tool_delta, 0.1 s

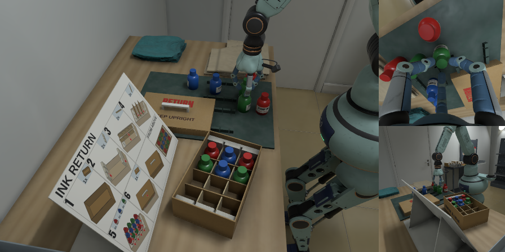R 196 627 841, 0 100 -1, -90 0 -44, 33, tips 0 -24 146, 21 12 147, -21 12 146. Base. Camera 732, -1 69 72, 100 1 0

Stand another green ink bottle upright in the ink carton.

R501500511500500500492t500505500i496498500m504497500 B500500500
